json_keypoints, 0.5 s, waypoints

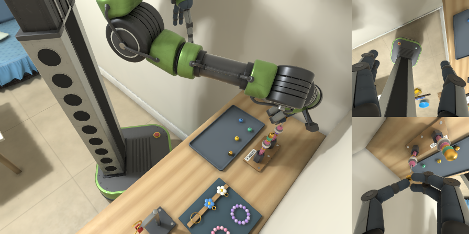R 560 -360 167, 13 31 -94, -98 -11 -17, 1, tips 0 -10 130, 12 10 131, -12 7 130. L 318 23 255, 2 -2 -100, 18 -98 2, 126, tips 0 75 145, 12 -74 147, -12 -74 147. Base. Camera 202 -733 669, 6 64 -77, 99 -13 -3
{"right": {"points": [544.2, -397.2, 280.4, 570.3, -358.8, 169.3, 549.6, -361.1, 165.6], "thumb": [0.0, -9.9, 130.0], "index": [11.5, 10.1, 130.8], "middle": [-11.5, 6.5, 129.8]}, "left": {"points": [315.6, 25.2, 375.3, 331.3, -48.6, 256.8, 305.3, 95.1, 253.9], "thumb": [0.0, 75.2, 145.4], "index": [11.5, -74.1, 146.5], "middle": [-11.5, -74.1, 146.5]}, "base": [0.0, 0.0, 0.000]}

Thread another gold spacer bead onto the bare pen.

{"right": {"points": [536.6, -400.3, 277.1, 571.4, -361.0, 168.8, 551.9, -359.5, 164.9], "thumb": [0.0, -6.8, 128.0], "index": [11.5, 6.0, 128.3]}, "left": {"points": [315.9, 25.2, 375.2, 331.6, -48.6, 256.7, 305.6, 95.2, 253.8]}, "base": [0.1, 0.0, 0.000]}
